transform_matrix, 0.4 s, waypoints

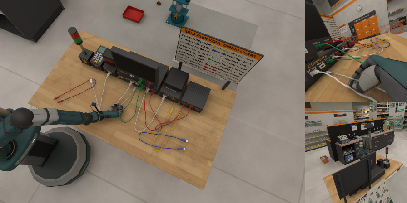R 518 540 859, 4 87 -48, 100 -4 0, 0, tips 17 35 123, 17 57 123, 6 44 72. Base. Camera 901 252 2088, -15 31 -94, 91 42 0
matrix: 0.021 0.999 0.039 0.518 0.483 -0.045 0.874 0.540 0.875 0.000 -0.484 0.859; gripper: 0.000; thumb: 0.017 0.035 0.123; index: 0.017 0.057 0.123; middle: 0.006 0.044 0.072
base: 0.000 0.000 0.000

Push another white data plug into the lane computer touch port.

matrix: 0.022 0.999 0.039 0.518 0.484 -0.045 0.874 0.540 0.875 0.000 -0.485 0.859; gripper: 0.011; thumb: 0.014 0.027 0.125; index: 0.015 0.064 0.125; middle: 0.006 0.044 0.074
